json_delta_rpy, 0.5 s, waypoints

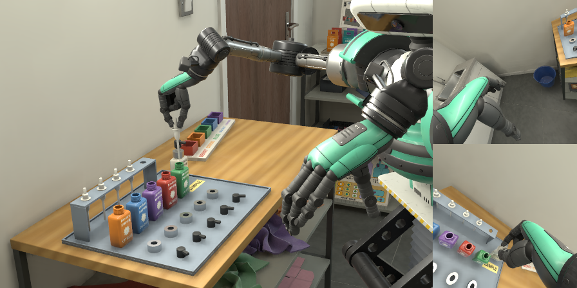R 522 -316 202, 0 0 -100, 80 -59 0, 1, tips 15 36 124, 16 58 125, 6 45 63, -10 42 56, -22 41 51. L 370 363 274, 0 0 -100, -100 0 0, 96, tips 15 12 123, 21 -106 124, 4 -106 125, -13 -107 122, -28 -104 102. Base. Camera 623 1029 636, -14 -93 -34, -99 16 -3

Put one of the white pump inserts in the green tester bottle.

{"right": {"position": {"x": 0.3, "y": -0.4, "z": -41.5}, "rotation": {"roll": -0.3, "pitch": 0.1, "yaw": 0.0}, "grip": 0.00, "thumb": {"thumb_x": 1.0, "thumb_y": 12.9, "thumb_z": -4.6}, "index": {"index_x": 2.0, "index_y": -11.8, "index_z": -4.9}, "middle": {"middle_x": 0.0, "middle_y": 0.0, "middle_z": -0.2}, "ring": {"ring_x": 0.7, "ring_y": -0.6, "ring_z": 0.4}, "little": {"little_x": 0.8, "little_y": -0.9, "little_z": 0.9}}, "left": {"position": {"x": 0.2, "y": 0.1, "z": -0.3}}, "base": {"forward": -0.1, "left": 0.1, "turn_left": 0.1}}
